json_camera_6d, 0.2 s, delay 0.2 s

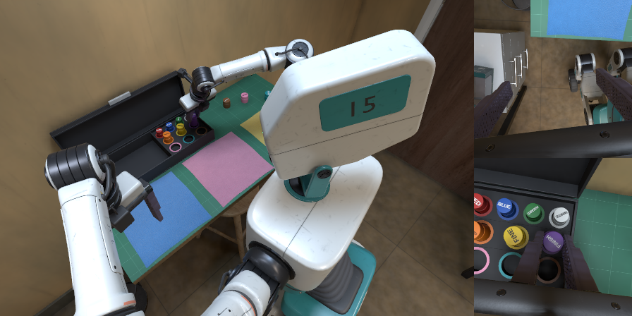R -174 -163 1111, -27 31 91, 74 -54 40, 28. L -221 174 604, 2 61 79, 60 -64 48, 128. Base. Camera 1646, -2 -61 -79
{"right": {"position": [-0.174, -0.163, 1.111], "rotation": [-0.620, -0.780, 0.085, 0.737, -0.542, 0.403], "gripper": 0.028}, "left": {"position": [-0.221, 0.174, 0.604], "rotation": [-0.800, -0.465, 0.378, 0.600, -0.639, 0.482], "gripper": 0.128}, "base": [0.000, 0.000, 0.000]}

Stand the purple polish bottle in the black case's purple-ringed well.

{"right": {"position": [-0.173, -0.155, 1.122], "rotation": [-0.619, -0.780, 0.086, 0.738, -0.542, 0.402], "gripper": 0.022}, "left": {"position": [-0.221, 0.174, 0.604], "rotation": [-0.800, -0.465, 0.378, 0.600, -0.638, 0.483], "gripper": 0.128}, "base": [0.000, 0.000, 0.000]}
